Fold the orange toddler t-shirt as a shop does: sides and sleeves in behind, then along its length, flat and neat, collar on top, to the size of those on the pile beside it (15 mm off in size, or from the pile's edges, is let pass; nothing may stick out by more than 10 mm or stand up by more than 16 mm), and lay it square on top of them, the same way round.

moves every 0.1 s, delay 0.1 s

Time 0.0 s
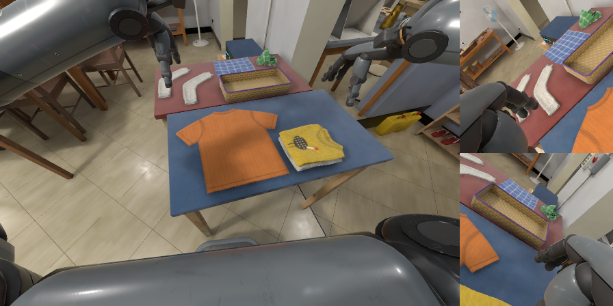C555 R572565348499600500490500599096t517487622i529606624m506607625r482607621e611511241 L457553352500600500511500401096t517513622i529394623m506393625r482393621e387541283

hold
R499500500
R497501500500499500500 L500501500500501500500m500501500r500501500
R493502500500497500500t500501500i500499500m500499500r500499500 L500503500t500499500i500501500
R488502499500495500500 L499506500500502500500
R484503499500493500500t500504501i500498501m500498500r500498500 L499508500500503500500t500496501i500502501m500502500r500502500
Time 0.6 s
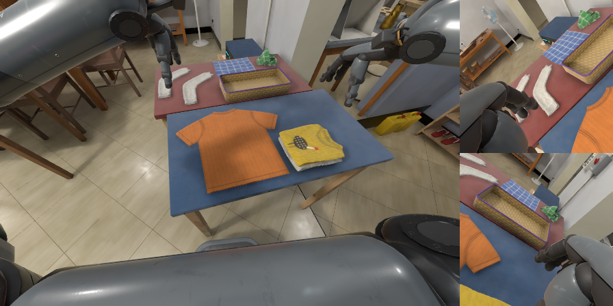C555 R570565348499600500488500599096t517488622i529605624m506607625r482607621e611512241 L457553352500600500510500401096t517512622i529394624m506394625r482394621e387541283

R479505499500492500500t500503501i500497501m500496500r500497500 L499509501500504500500i500502501m500504500r500504500
R475507499500490500500t500502501i500498501m500497500 L498512501500505500500t500498501m500503500r500503500
R471508499500488500500t500502501i500498501m500499500r500499500 L498514501500506500500t500498501i500502501m500501500r500501500
R466509499500486500500t500503501r500497500 L499516501500507500500t500496501r500502500
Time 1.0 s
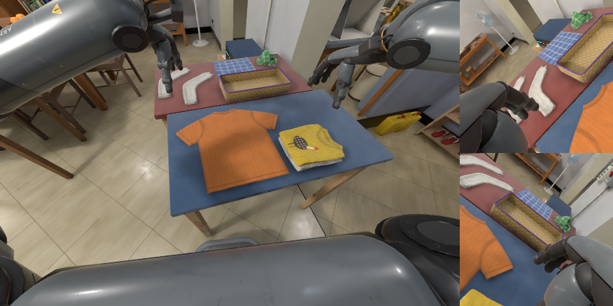C555 R561567347499600499476500597096t517491623i529603625m506603625r482603621e613515246 L456558352500600500504500400096t517509623i529397624m506397625r482397621e385544282

R462510498500485500500t500508502i500496501m500498500r500495500 L499518501500508500500t500490502i500503501m500502500r500505500
R460511497501484500500t500502500i500498500m500497500r500498500 L498520501500508500500t500498500i500502500m500503500r500502500
R460511496500483500500t500502500i500497500m500499500r500497500 L497520502500508499500t500499499i500504500m500505500r500503500
R460512495500483500500t500510501i500495501m500496500r500496500 L498519501500509499500t500499499i500503499m500505500r500504500
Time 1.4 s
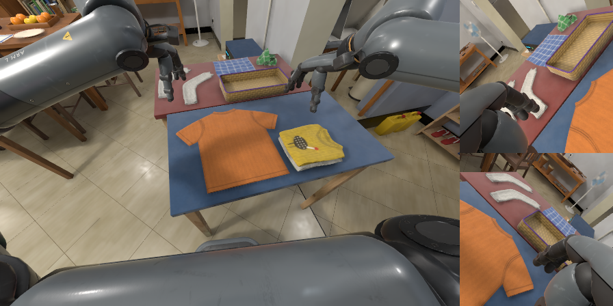C555 R545572346500600500455500589088t517496625i528599625m506602625r483599621e617526257 L455565353500600500493500400087t517502625i528400625m506399624r483401621e383548279

R461512495500483501500t500501499i500499499m500497500r500498500 L498519501500509500500m500505500r500505500
R462513494500483501500t500501499i500498499m500495500r500496500 L498520501500508500500t500496500i500504498m500505500r500505500
R463513493500483500500t500499499i500499499m500495500r500496500 L498520501500508500500i500502499m500505500r500504500
R464514491500483500500t500503500i500496500m500495500r500495500 L498520501500508500500t499496500i500505500m500505500r500504500
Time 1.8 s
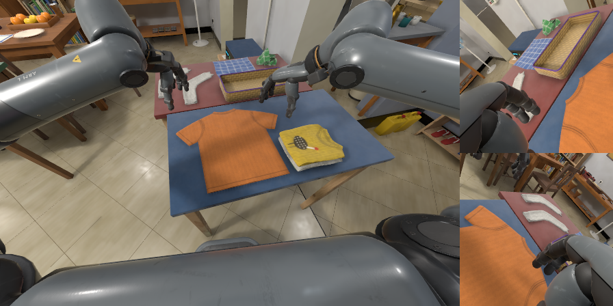C555 R529577344500600500433500574081t517500624i528596625m506598625r483596621e617541273 L455574353500600500480500402080t517501624i528405625m506405624r483406621e380552275

R465514489500483500500t500504500i499495500m500495500r500496500 L498520502500508500500t500492500i500504500m500502500r500505500
R467515487501483500500t500504500i500495500m500495500r500496500 L498519502500509500500t500481500i499511501m500505500
R468515486501483500500i500498500m500499500r500496500 L498519501500509500500t500497500i500504500r500503500
R470516484500483500500t500514500i499492500m500496500r500495500 L498519501500508499500t499500500i500504500m500505500r500504500
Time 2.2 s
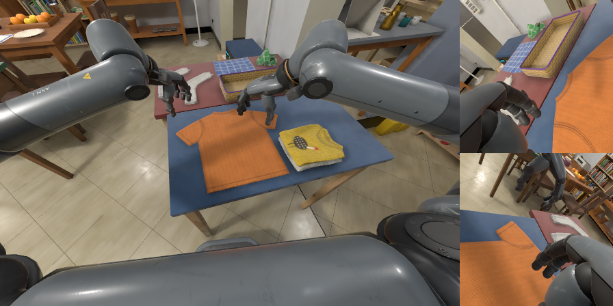C555 R513583339500600500416500555072t517503624i528591625m506591624r483591621e612551285 L454583354500600500467500406064t517491624i527412625m506409624r484411621e379555273

R472517482500483500500t500502500i500497500m500497500r500498500 L498520501500508499500t500498500m500501500r501506500
R474518480500484500500t500503500i500495500m500495500r500495500 L498520501500508500500t501484499i499508500m500504500e498502496
R475518478500484500500t499500500i500497500m500495500 L498520501500508500500t500498500i500503500m500505500e499504497
R477519477500485500500t500503500i500495500m500495500r500495500 L498519501500508500500t500502500i500503500m500505500r500503500e499506497
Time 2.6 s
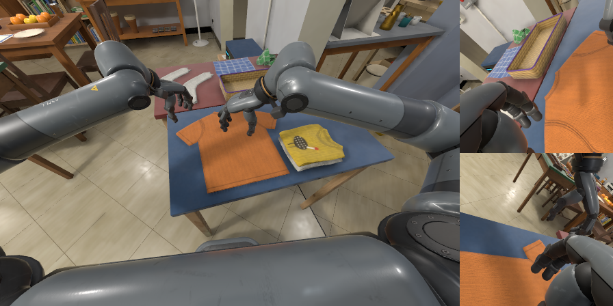C555 R501590331500600500405500532061t517509624i527586625m506588625r484586621e606559293 L453591355500600500455500410053t517485624i527417625m506414624r484417621e378558270

R478520475500485500500t500503500i500495500m500495500r500496500 L498520501500509500500t500499500i500503500m500501500r500504500
R480520473499485500500t500503500i500495500m500495500r500495500 L498519502500509500500t501485498i499508499m500502500r500505500
R481520472500485501500t500503500i500496500m500495500r500496500 L499519501500508500500t500499500i500502500m500503500r500502500
R483520473500486501500t500504500i500496500m500495500r500495500 L499518501500507500500t500502500i500502500m500505500r500503500
